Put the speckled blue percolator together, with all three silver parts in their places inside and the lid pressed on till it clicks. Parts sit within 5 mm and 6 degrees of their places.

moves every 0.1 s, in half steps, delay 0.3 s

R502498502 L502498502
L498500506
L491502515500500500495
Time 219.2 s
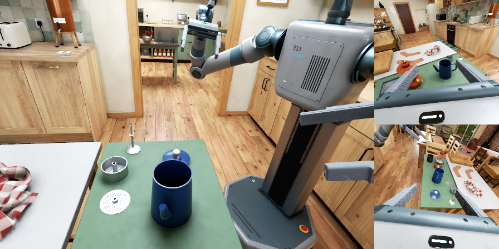C530 R512540458491549413401487502128e520582555 L551543316408534521521496598128e670583301

L475508532498500498500
L460514551498498496494
L442522572498498494500
L429530585499498492494
L420534594497498490500
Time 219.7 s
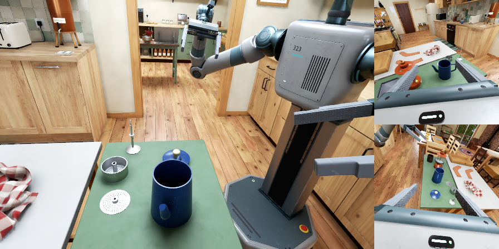C530 R512540458491549413401487502128e520582555 L548545321409535521520496598117e667583300

L416534598497498490494
L416534598497498490500
L416536598497498490493
L416538596497498490500
L414540593497498490493
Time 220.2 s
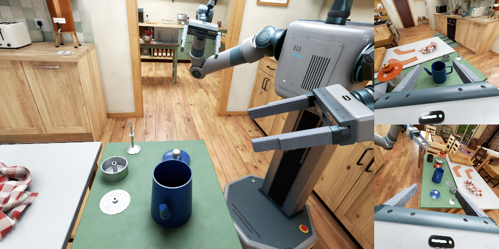C530 R512540458491549413401487502128e520582555 L530552340411542518518496598105e642585301

L414542593499498488500
L414542593497498488493
L414544591497498488500
L413544589497498488493
L413544589497496488500
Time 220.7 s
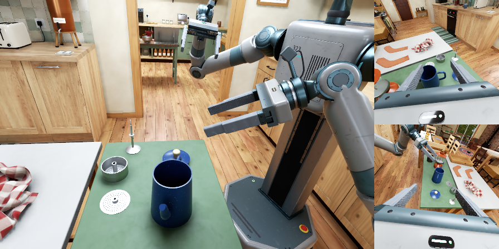C530 R512540458491549413401487502128e520582555 L512561359415549516516496599084e618589310

L413544587497496488492
L413546587497496488500
R504498498 L413546585497498488492e417500588
L413548585497498488500
L413548583497498488492
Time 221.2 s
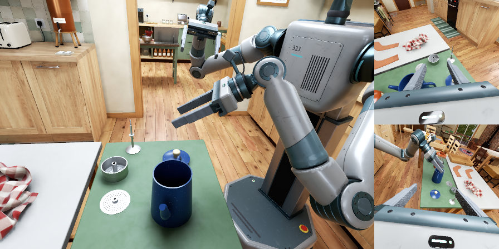C530 R512540458491549413401487502128e520582555 L492571379419558513514498599069e594590326

L413548583497496488500
L413548581497496488494
L419546578497496488500e436466573
L426542568497498490500e443454556
L444532552499498492500e455456538
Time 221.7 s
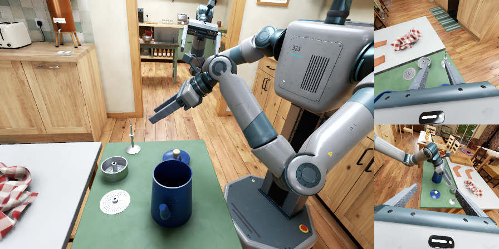C530 R512540458491549413401487502128e520582555 L472582398426566509512499599047e576588345

L461522535500498494500e468464525
L478512520e481478515
L491504507500500498497
L500500502500500500497
hold
